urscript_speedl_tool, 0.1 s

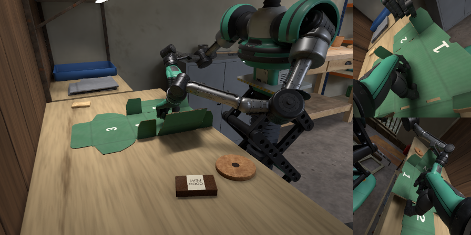R 10 336 1032, 4 99 -14, 30 -14 -94, 28, tips 18 17 106, 16 76 108, 6 44 74, -10 40 66, -21 39 60. L -25 402 844, -1 100 0, 45 0 -89, 29, tips 14 -16 107, 16 -77 108, 6 -43 74, -10 -40 66, -21 -39 60. Base. Camera 1241, 0 40 92, 100 1 0

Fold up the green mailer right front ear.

speedl(in_tool([0.008, 0.130, 0.038, 0.00, 0.00, 0.00]), a=5) # right
rq_move(187) # right
set_thumb([0.000, 0.000, 0.000]) # right
set_index([0.000, 0.000, 0.000]) # right
set_middle([0.000, 0.000, 0.000]) # right
set_ring([0.000, 0.000, 0.000]) # right
set_little([0.000, 0.000, 0.000]) # right
speedl(in_tool([0.000, 0.000, 0.000, 0.00, 0.00, 0.00]), a=5) # left
rq_move(165) # left
set_thumb([0.000, 0.000, 0.000]) # left
set_index([0.000, 0.000, 0.000]) # left
set_middle([0.000, 0.000, 0.000]) # left
set_ring([0.000, 0.000, 0.000]) # left
set_little([0.000, 0.000, 0.000]) # left
set_base([0.000, 0.000, 0.00])
